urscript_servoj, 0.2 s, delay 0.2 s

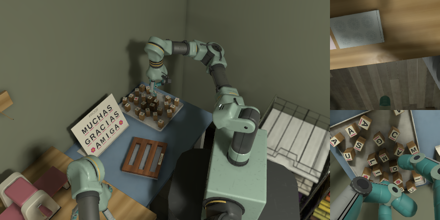R joints 108 73 -85 108 -131 141 144, 394 -418 188, -1 1 -100, 94 33 -1, 37, tips 0 27 102, 23 13 147, -23 13 147. L joints 126 46 -100 111 -102 120 -67, 411 226 248, 0 0 -100, 0 -100 0, 142, tips 0 82 147, 71 -41 147, -71 -41 147. Torso joints 256. Base. Camera 119 580 1161, 16 -66 -73, -97 -23 0
servoj([1.8901, 1.2670, -1.4807, 1.8905, -2.2942, 2.4648, 2.5169]) # right
rq_move(188) # right
set_thumb([0.000, 0.027, 0.102]) # right
set_index([0.023, 0.013, 0.147]) # right
set_middle([-0.023, 0.013, 0.147]) # right
servoj([2.1997, 0.8115, -1.7377, 1.9336, -1.7821, 2.0936, -1.1668]) # left
rq_move(0) # left
set_thumb([0.000, 0.082, 0.147]) # left
set_index([0.071, -0.041, 0.147]) # left
set_middle([-0.071, -0.041, 0.147]) # left
set_torso([0.256])
set_base([0.000, 0.000, 0.0000])

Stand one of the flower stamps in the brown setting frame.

servoj([1.6027, 1.1197, -1.4377, 1.4630, -2.3148, 2.1430, 2.6518]) # right
rq_move(190) # right
set_thumb([0.000, 0.027, 0.103]) # right
set_index([0.023, 0.014, 0.147]) # right
set_middle([-0.023, 0.014, 0.147]) # right
servoj([2.2008, 0.8124, -1.7368, 1.9359, -1.7814, 2.0943, -1.1655]) # left
